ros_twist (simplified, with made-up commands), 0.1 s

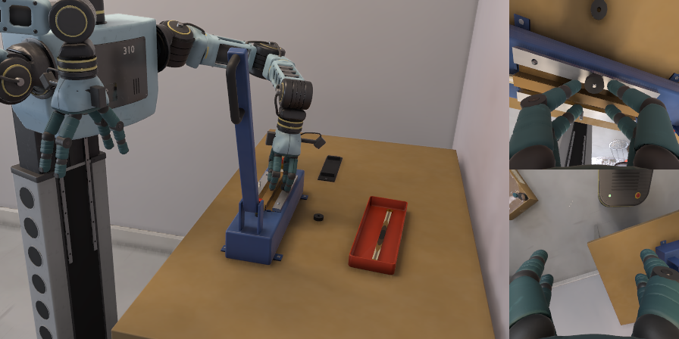R 329 -261 305, 0 0 -100, 0 100 0, 112, tips 19 -66 131, 19 66 131, -19 66 131, -19 -66 131. L 402 243 102, -10 -8 -99, 61 -79 0, 31, tips 19 24 131, 19 -24 131, -19 -24 131, -19 23 131. Base. Camera 1034 -813 640, -51 77 -38, 82 57 3

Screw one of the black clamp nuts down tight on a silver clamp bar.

right_twist: {linear: {x: 0.000, y: 0.000, z: 0.000}, angular: {x: 0.00, y: 0.00, z: 0.00}}
right_gripper: {position: 0.112}
right_thumb: {thumb_x: 0.000, thumb_y: 0.000, thumb_z: 0.000}
right_index: {index_x: 0.000, index_y: 0.000, index_z: 0.000}
right_middle: {middle_x: 0.000, middle_y: 0.000, middle_z: 0.000}
right_ring: {ring_x: 0.000, ring_y: 0.000, ring_z: 0.000}
left_twist: {linear: {x: 0.037, y: -0.013, z: -0.002}, angular: {x: 0.00, y: 0.01, z: 2.10}}
left_gripper: {position: 0.032}
left_thumb: {thumb_x: 0.000, thumb_y: 0.000, thumb_z: 0.000}
left_index: {index_x: 0.000, index_y: 0.000, index_z: 0.000}
left_middle: {middle_x: 0.000, middle_y: 0.000, middle_z: 0.000}
left_ring: {ring_x: 0.000, ring_y: 0.000, ring_z: 0.000}
cmd_vel: {linear: {x: 0.000, y: 0.000}, angular: {z: 0.00}}
